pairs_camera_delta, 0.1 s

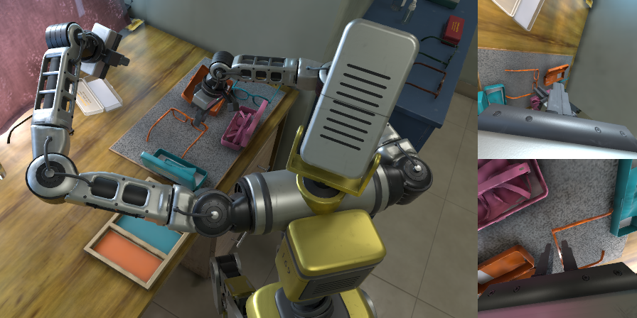R -116 -117 1241, -35 61 71, -49 53 -69, 17. L -289 -246 1044, 29 -2 96, 43 -89 -15, 0. Base. Camera 961, 10 -62 -78

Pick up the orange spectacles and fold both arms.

R: position x=+0 y=+0 z=+0 rotation rx=-0.3 ry=-0.3 rz=+0.2 grip=-17 | L: position x=+0 y=+0 z=+0 | base forward=+0 left=+0 turn_left=+0.0
